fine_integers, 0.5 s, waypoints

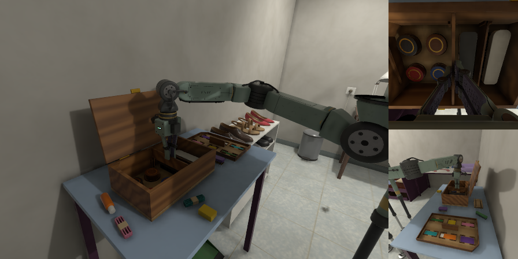R 776 225 110, -1 0 -100, 2 -100 0, 5. Base. Camera 316 649 456, 58 -73 -36, -77 -63 3
77596,22473,10996,-31392,-269,171,504,0,0,0

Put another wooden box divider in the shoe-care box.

77544,22471,7002,-31386,-438,180,0,9,-2,0
